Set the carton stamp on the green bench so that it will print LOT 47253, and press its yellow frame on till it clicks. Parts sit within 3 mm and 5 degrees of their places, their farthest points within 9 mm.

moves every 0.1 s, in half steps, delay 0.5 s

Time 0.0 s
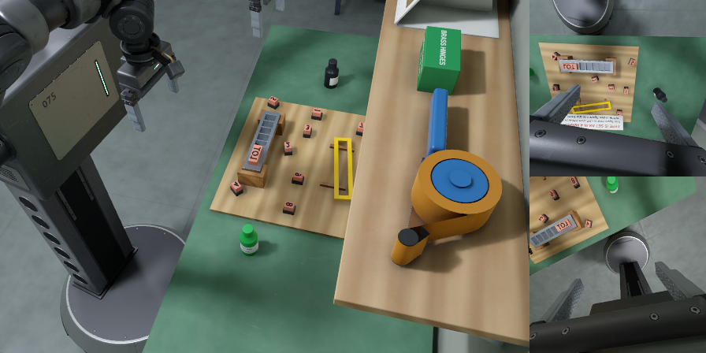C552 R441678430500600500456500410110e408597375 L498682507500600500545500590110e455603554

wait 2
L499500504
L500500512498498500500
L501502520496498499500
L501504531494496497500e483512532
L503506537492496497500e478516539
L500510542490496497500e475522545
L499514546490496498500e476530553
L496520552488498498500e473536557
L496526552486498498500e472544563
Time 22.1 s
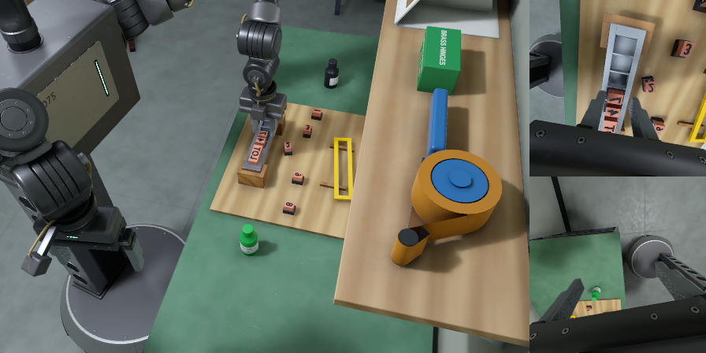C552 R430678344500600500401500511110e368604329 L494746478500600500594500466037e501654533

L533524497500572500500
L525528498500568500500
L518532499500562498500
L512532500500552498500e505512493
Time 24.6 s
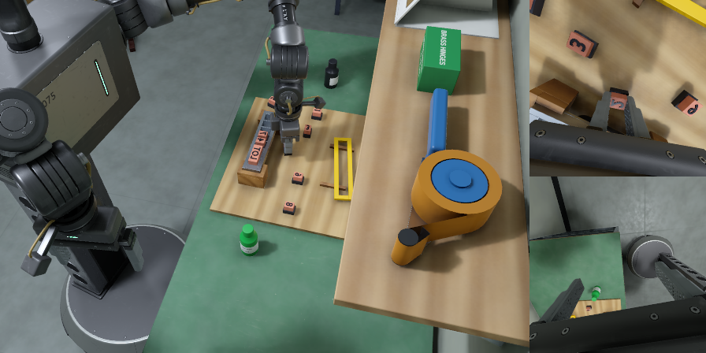C552 R430678344500600500401500511110e368604329 L509762477500600500508500400022e504661529

L496440501502448500500e491462509
L491442503500436500500e489464508
L485444508500430500500
L476448513500428500500
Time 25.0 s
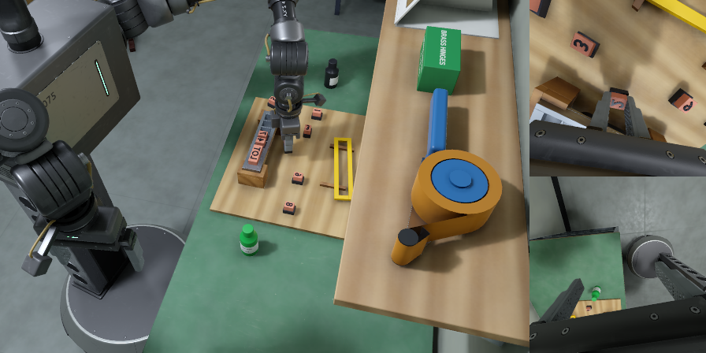C552 R431678344500600500401500511110e368604329 L509758477500600500510500400022e503660530

L463464519502428500500
L456478522500428500500
L452494523500432502500
L456504522500438502500e493500519
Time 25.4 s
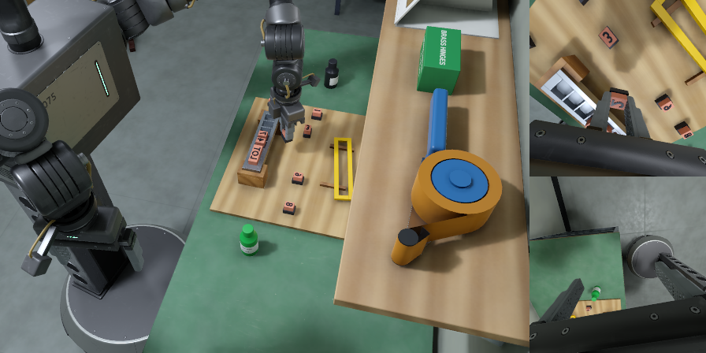C552 R430678344500600500401500511110e368604329 L508747477500600500545500410022e501653532

L465516517500448502500
L474524512500458500500
L485528506500474500500
L491524503
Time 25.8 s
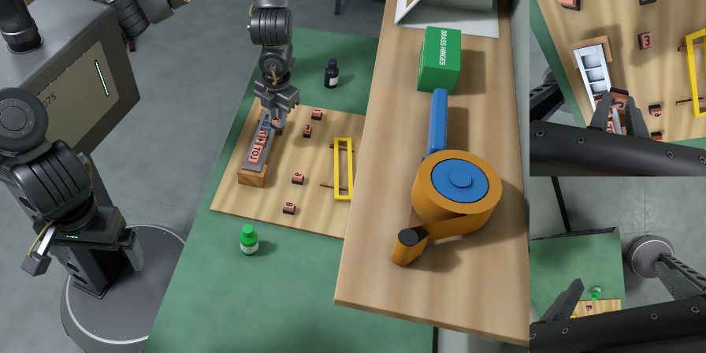C552 R430678344500600500401500511110e368604329 L500740481501600500581499441022e499650537

L498516502
hold
L500500500
hold
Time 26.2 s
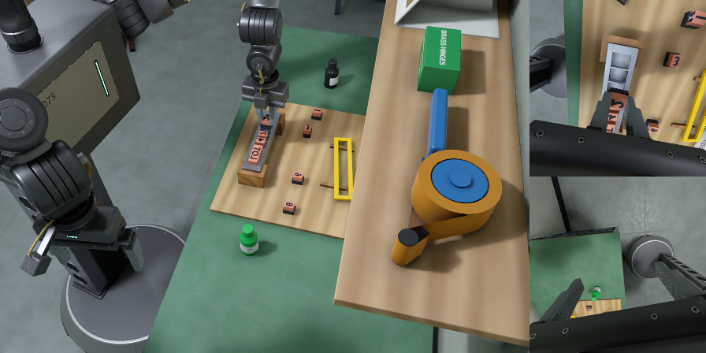C552 R430678344500600500401500511110e368604329 L494744484500600500596500471022e498651540

hold
hold
hold
L500502500500498500500
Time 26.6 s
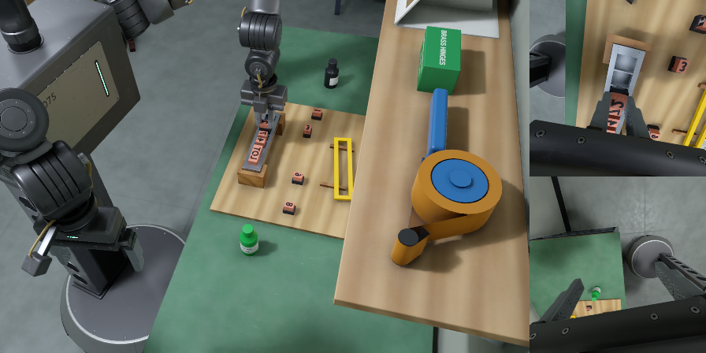C552 R430678344500600500401500511110e368604329 L493746484500600500596500473022e499654540

L500504500
L500508500
L500512500
L500512500
L500512500
L500510500
L500512500
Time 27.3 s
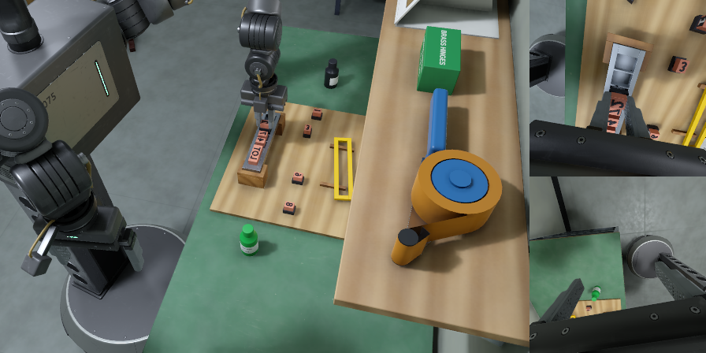C552 R430678344500600500401500511110e368604329 L494747484500600500597500474022e499654540

L500510500
L500508500500500500515
hold
hold
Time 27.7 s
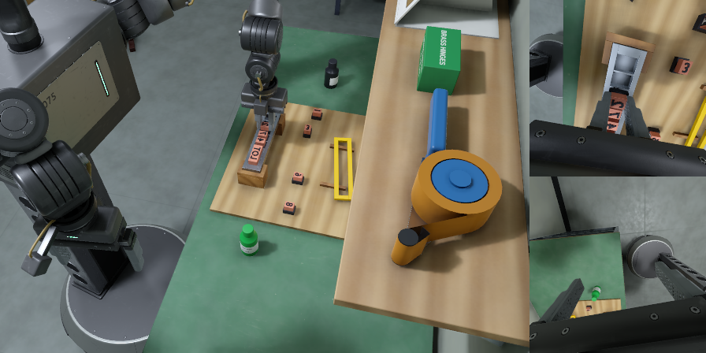C552 R431678344500600500401500511110e368604329 L494749484500600500597500474022e500655539

hold
hold
hold
L500484502
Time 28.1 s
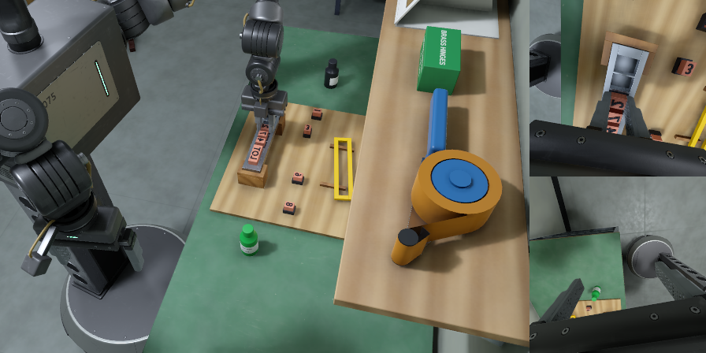C552 R430678344500600500401500511110e368604329 L494751484500600500597500474022e500657539

L501470508500502500500
L504466537500508500500
L508474570500516500500e465490574
L513494599500526500500e452508602
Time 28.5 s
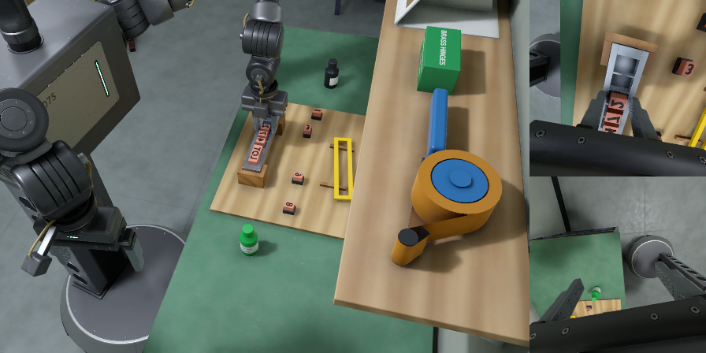C552 R431678344500600500401500511110e368604329 L494751484500600500597500474037e500657539

L517512616500532500500e442526613
L516526620502534500500
L516528610500532500500
L512532591502526500500
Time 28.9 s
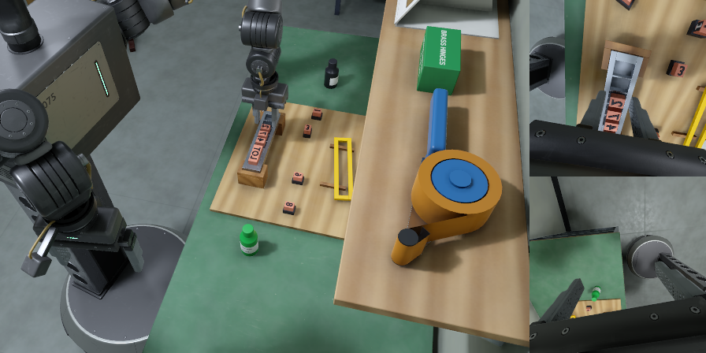C552 R430678344500600500401500511110e368604329 L494746488500600500596500471037e498655542

L510532570500520500500
L506530541502512498500
L503528521
L501518506
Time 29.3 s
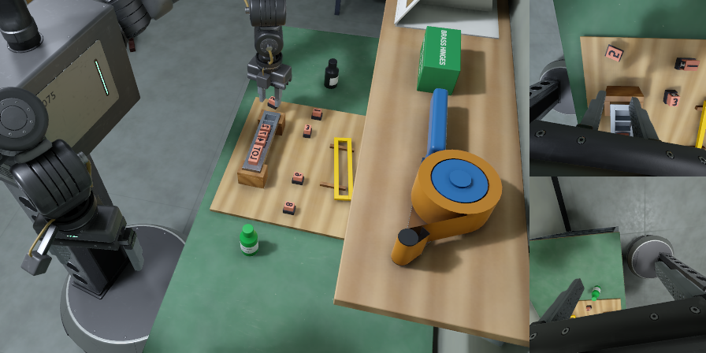C552 R431678345500600500401500511110e368604329 L497748510500600500588500452037e488659563

L500506500500500500500
hold
L500498500
hold
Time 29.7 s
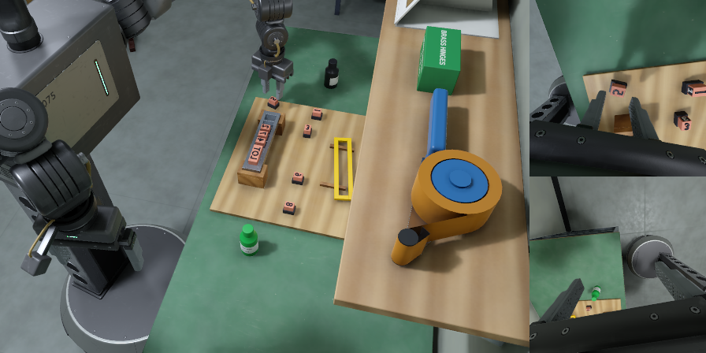C552 R430678345500600500401500511110e368604328 L499755522500600500581500441037e479665575

L500506500
L500514498
L500522498500502500500
L500524500
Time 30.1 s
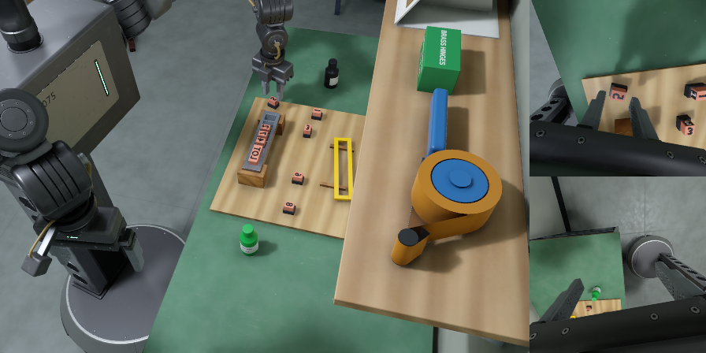C552 R430678344500600500401500511110e368604329 L499756523500600500581500441037e479666575

L500522500
L500516500
L500508500
hold
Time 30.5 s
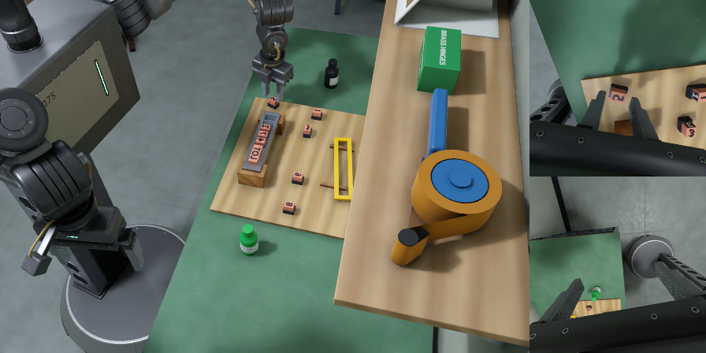C552 R430678344500600500401500511110e368604329 L499758522500600500581500441037e479667575

hold
L500500500500500500463
hold
hold
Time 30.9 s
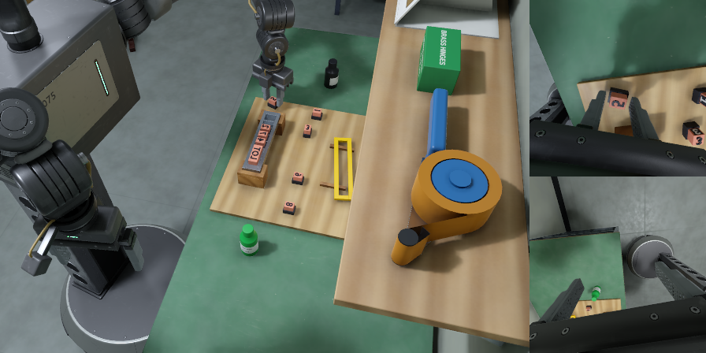C552 R430678344500600500401500511110e368604329 L499762522500600500580500441037e480668574

hold
hold
hold
L500496500
L500484500
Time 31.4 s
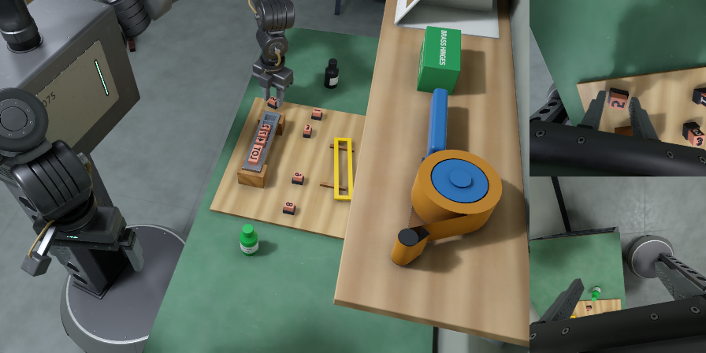C552 R430678344500600500401500511110e368604329 L499762523500600500580500441030e480668574

L498466498500498500500
L497442491500492500500e496474501
L497424479500484500500
L494424446500474500500
L489440413500468500500
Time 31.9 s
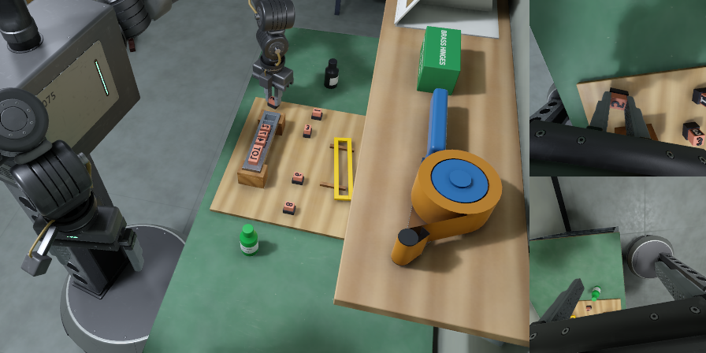C552 R430678344500600500401500511110e368604329 L499762523500600500580500441022e480668574

L486468395502468502500
L488490391500468502500e564462398
L488504403500474502500
L491506424498480500500
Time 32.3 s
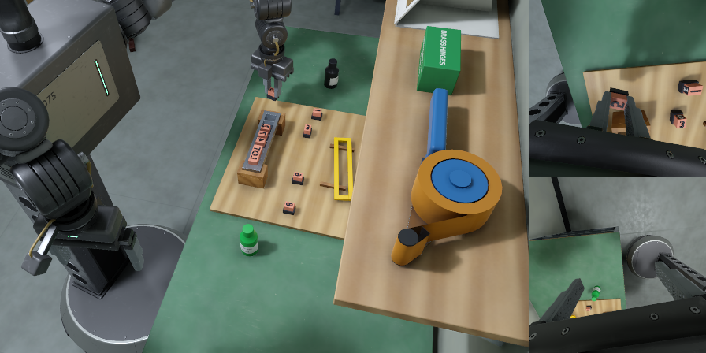C552 R430678345500600500401500511110e369604329 L499750520501600500585499447022e479664574

L492508448498488500500
L495512469
L498510486
hold
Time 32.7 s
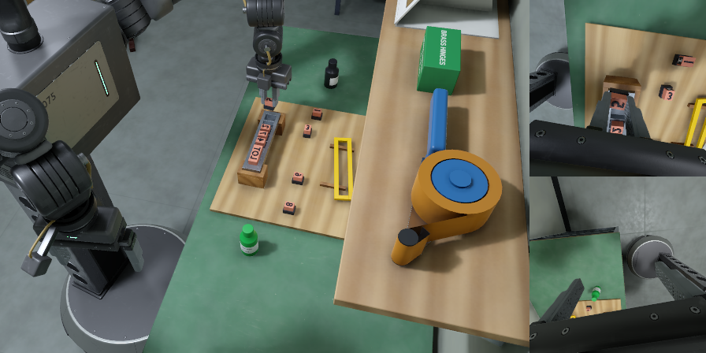C552 R431678344500600500401500511110e368604329 L497744500500600501594500466022e490656559

hold
hold
hold
L500500500500498500500
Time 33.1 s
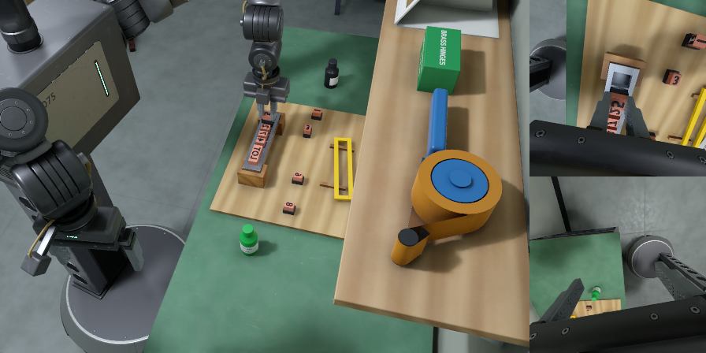C552 R430678344500600500401500511110e368604329 L495746490500600500596500473022e496654547

L500504500
L500508500
L500512500
L500512500
L500512500
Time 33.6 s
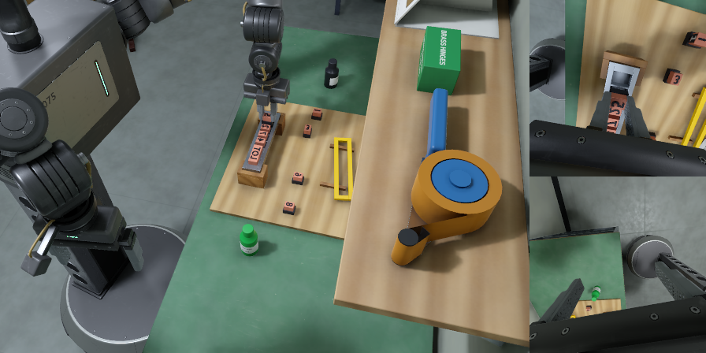C552 R430678344500600500401500511110e368604329 L495746490500600500596500473022e497655546

L500512500
L500512500
L500510500
L500506500500500500515
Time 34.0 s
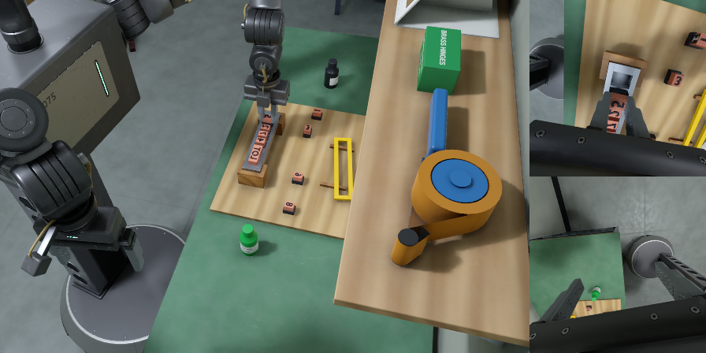C552 R430678344500600500401500511110e368604329 L495748490500600500596500474022e497656546

hold
hold
hold
hold
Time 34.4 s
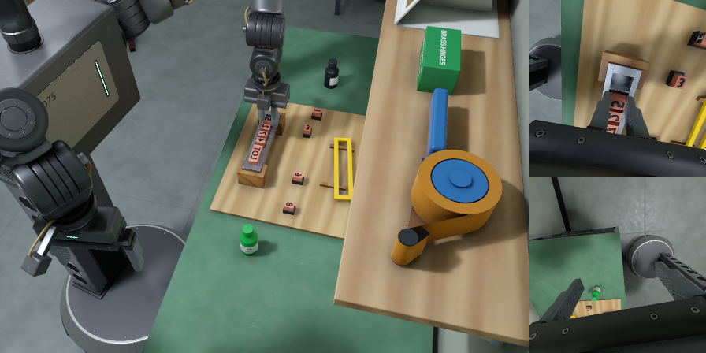C552 R430678344500600500401500511110e368604329 L495750490500600500596500474022e497657546

hold
L500486500
L502474500500504500500
L514464502500518500500
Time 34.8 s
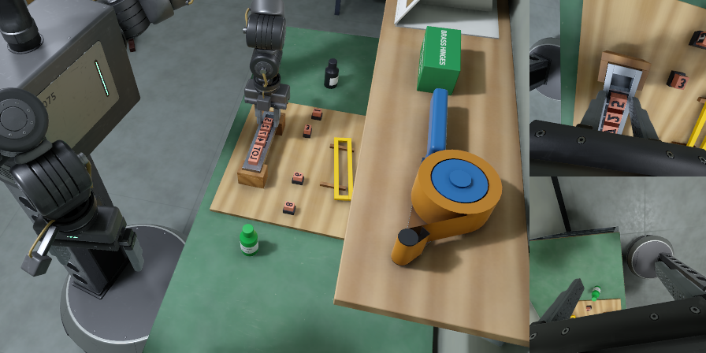C552 R430678344500600500401500511110e368604329 L495751490500600500596500474037e497658546

L528466502500536500500e493478507
L540478504500554500500e493480503
L546494505500568500500
L546508505500572500500
L546512505500574500500
L546514505500574498500
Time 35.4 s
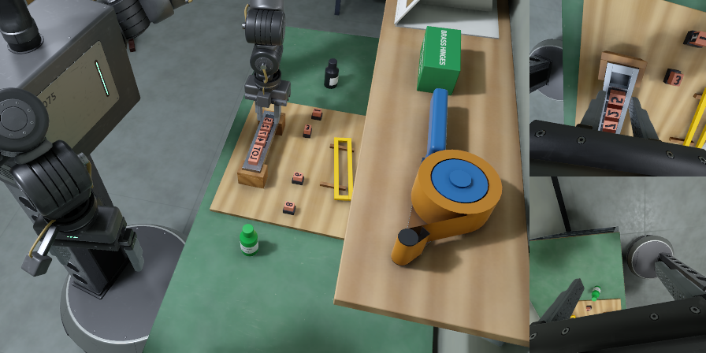C552 R430678344500600500401500511110e368604329 L496747490500600500595500469037e497656547

L546516505500576498500
L544518503500574498500e506500487
L542518502500574500500
L540518504500570500500
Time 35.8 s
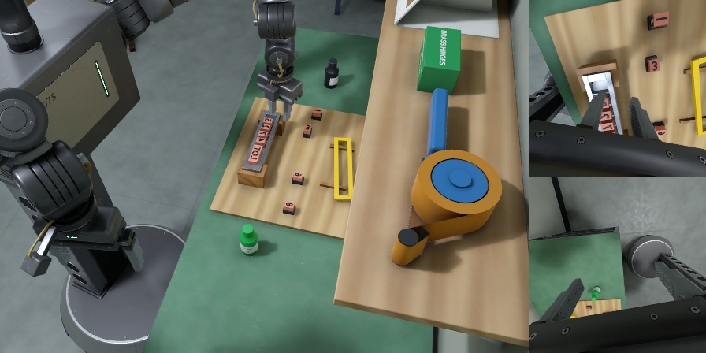C552 R430678344500600500401500511110e368604329 L505745491500600500575500434037e496654547

L536520505500564500500
L530522505500554498500
L524524502500542498500
L516524500500526500500
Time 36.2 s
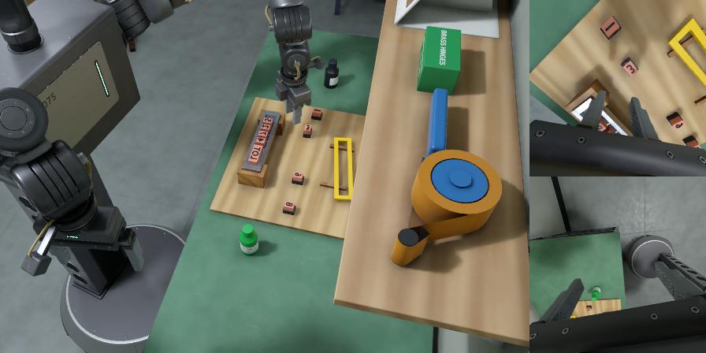C552 R430678344500600500401500511110e368604329 L513748492500600500534500406037e497655545

L510522502500514500500
L504514501
hold
hold
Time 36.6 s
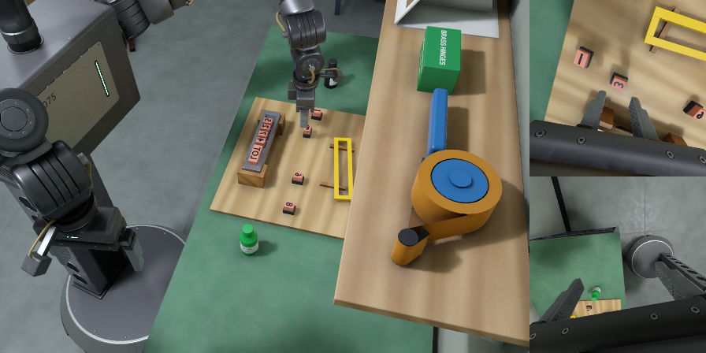C552 R430678344500600500401500511110e368604329 L521752493500600500491500400037e498656543

hold
hold
L500510500
L500520500
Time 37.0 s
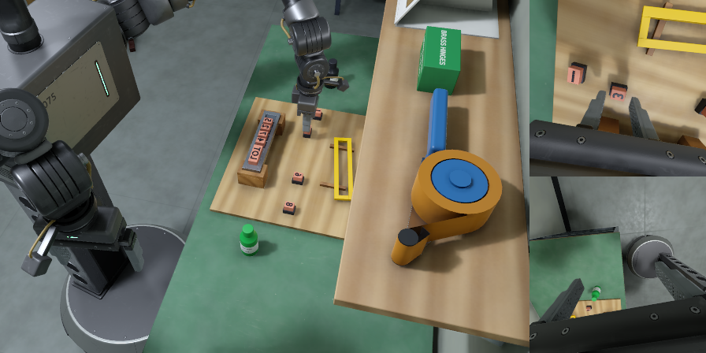C552 R431678344500600500401500511110e368604329 L523756493500600500478500402037e499658541

L500526500e504526501
L500524500e504528503
L500518500
L500512500500500500463
hold
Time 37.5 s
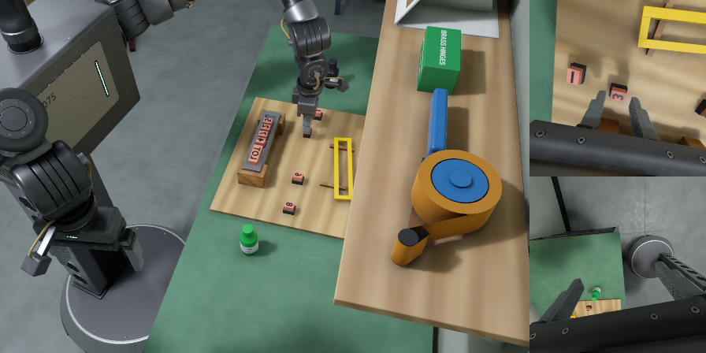C552 R430678344500600500401500511110e368604329 L523757493500600500478500402037e499659541

hold
L498500500
L498498500
L500486500
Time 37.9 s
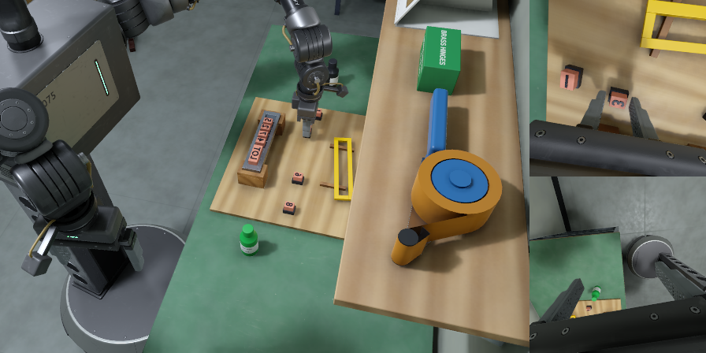C552 R431678344500600500401500511110e369603329 L523762493500600500479500402037e500663541

L500472500500496500500
L496456501500482500500
L488450502500464500500
L479450503500446500500
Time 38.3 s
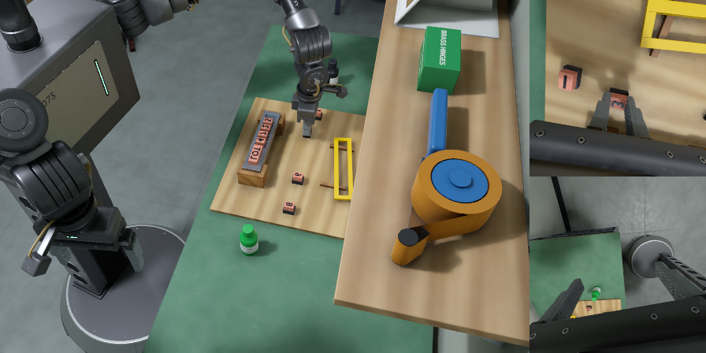C552 R430678344500600500401500511110e369603328 L523762493500600500479500402022e500664541

L473458504500434500500
L465464505500428500500e489486519
L461470506500426500500e487484520
L455476505500426500500e487484518
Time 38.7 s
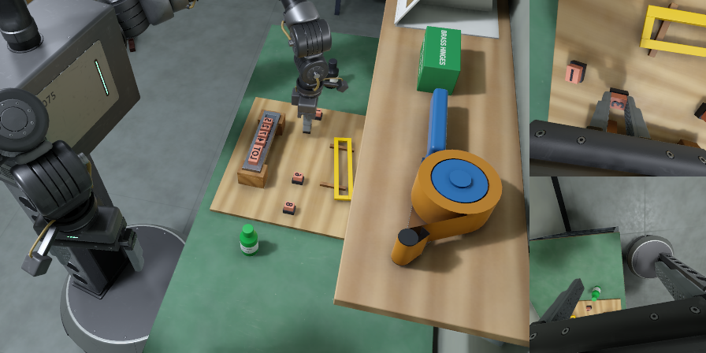C552 R431678344500600500401500511110e369603328 L523756493500600500486500401022e500661542

L453482505500426502500e488478514
L450484507500424502500e490482515
L452488507500426502500e490486515
L453492505500430500500
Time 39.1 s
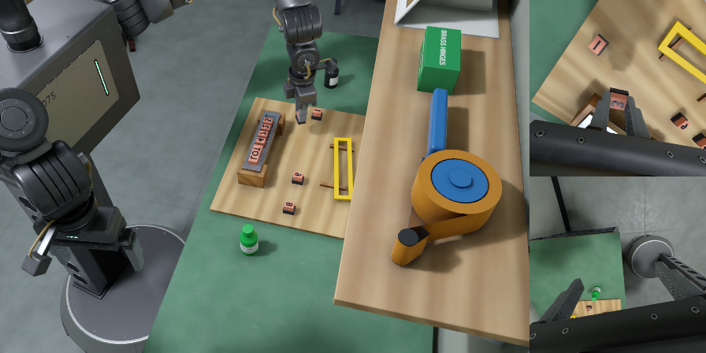C552 R431678344500600500401500511110e369603328 L517748494500600500530500405022e497658546

L457496506500436500500
L461500504500446500500
L467506505500456502500
L475514502500474502500
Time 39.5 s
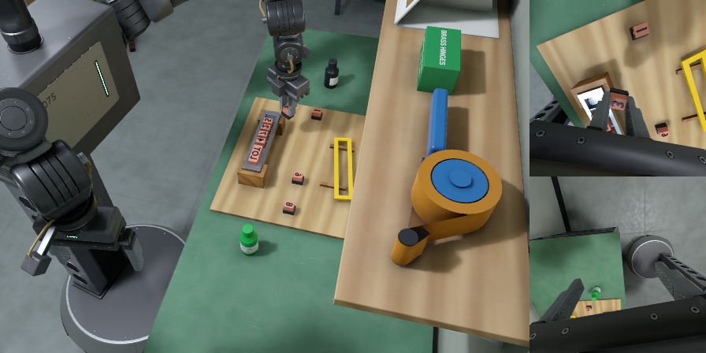C552 R430678344500600500401500511110e368604329 L508744495500600500572500431022e495654550

L486518502500486502500
L494512501500496500500
hold
hold
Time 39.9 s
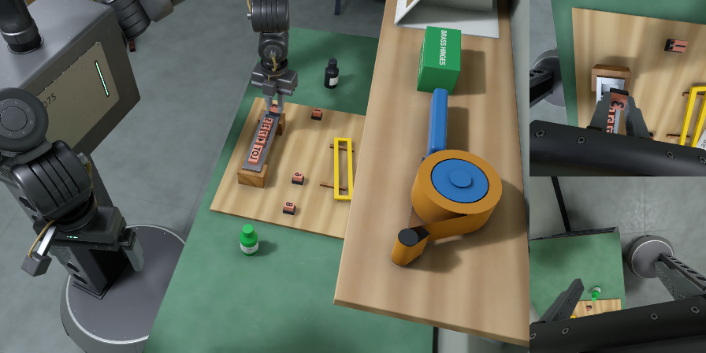C552 R430678344500600500401500511110e368604329 L500744496501600500594499465022e493654552

L500500500
hold
L500502500
L500504500
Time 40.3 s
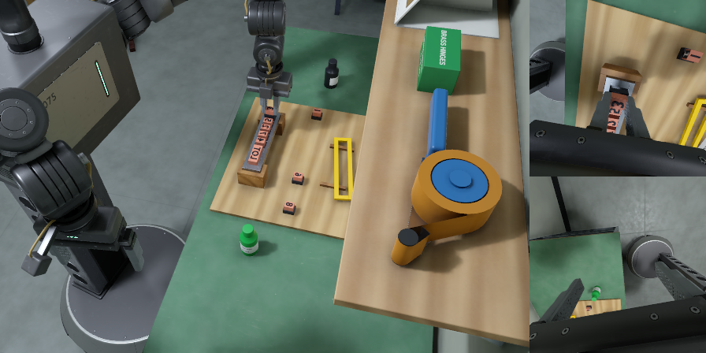C552 R431678344500600500401500511110e368604329 L497746496500600500596500474022e494656553

L500508500
L500510500
L500512500
L500512500
L500512500
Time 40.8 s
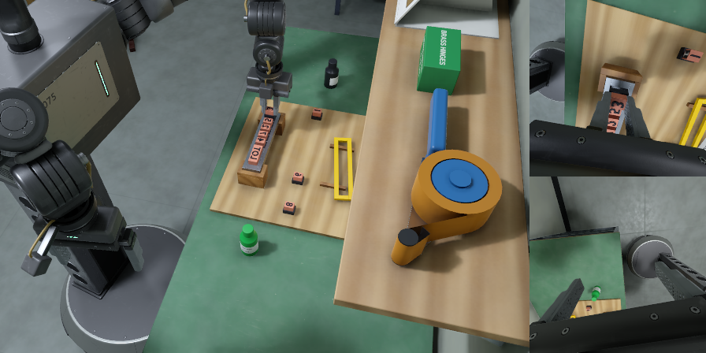C552 R430678344500600500401500511110e368604329 L497746496500600500596500474022e494656553

L500512500
L500510500
L500508500
L500504500500500500515
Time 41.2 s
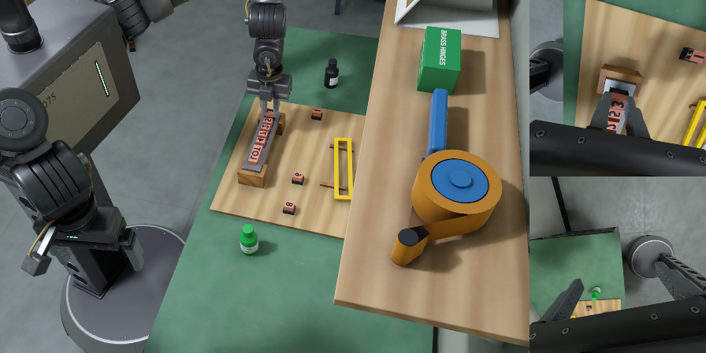C552 R430678344500600500401500511110e368604329 L497749496500600500596500474022e494657553

hold
hold
hold
hold
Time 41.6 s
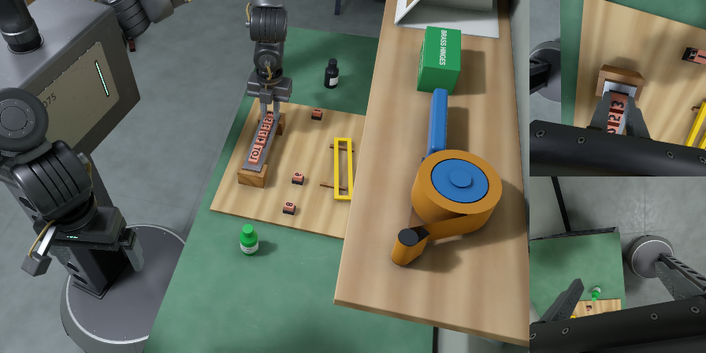C552 R430678344500600500401500511110e368604329 L497751496500600500596500473022e494659552

hold
hold
hold
L500486500
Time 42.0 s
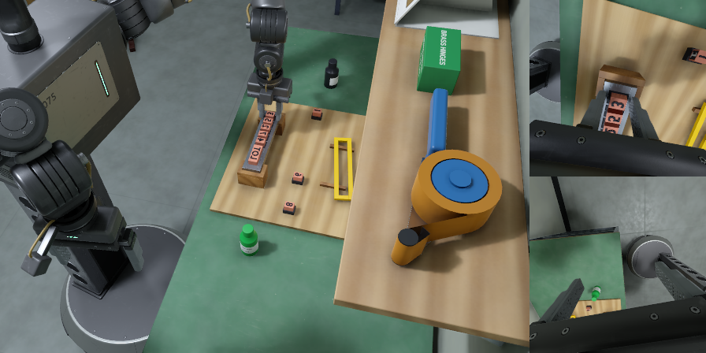C552 R430678344500600500401500511110e368604329 L497751496500600500596500473037e495659552

L505472497
L523460481500498500500
L544462464500496500525e512468463
L569480446500492500500
L585504434500490500500
L594520427500488500500
L596524426500488498500
L596526426500488498500e529512399
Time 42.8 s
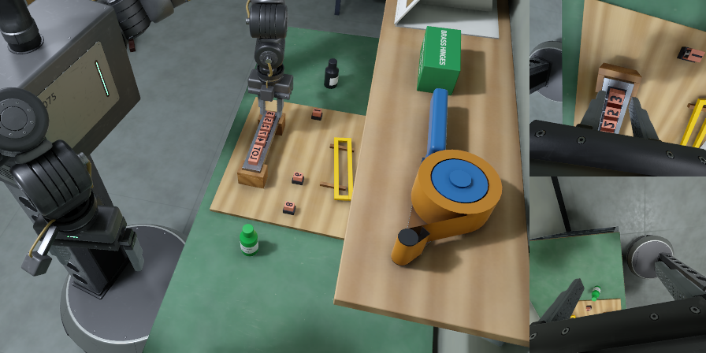C552 R430678345500600500401500511110e368604329 L499747495500600500597500474037e494657552

L594526427500490498500e524512394
L589524433500490498500
L585524436500490498500
L571522446500492500500
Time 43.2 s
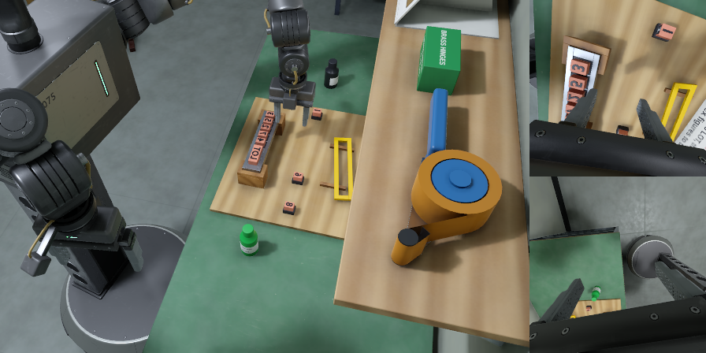C552 R430678344500600500401500511110e368604329 L514746483499600500598501480062e500655538

L557522458498494498500
L539520471
L523518483500498498500
L511510492
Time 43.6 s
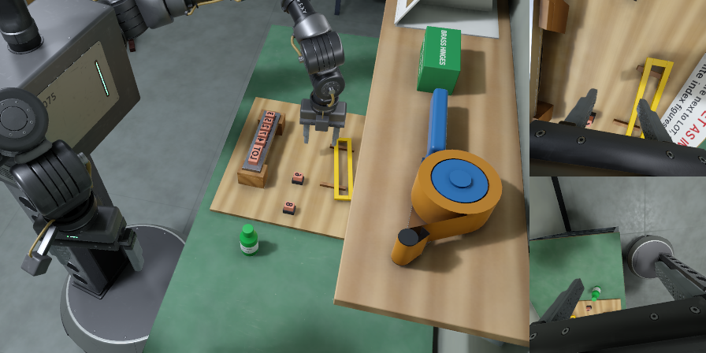C552 R430678344500600500401500511110e368604329 L532750469500600500599500487062e505657518

hold
hold
hold
L500510502
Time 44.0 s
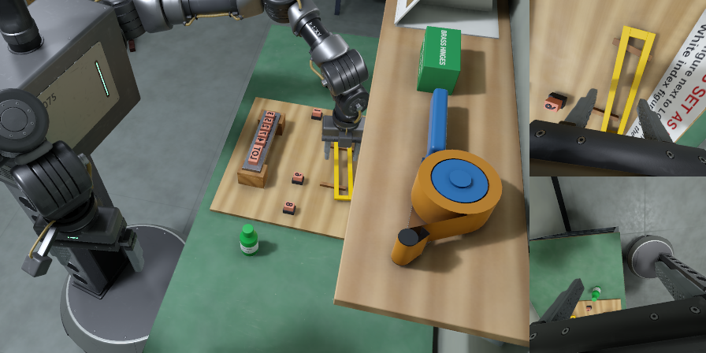C552 R431678344500600500401500511110e368604329 L544755460500600500600500492062e506662504

L499522504
L499532504
L502532500
L500524500
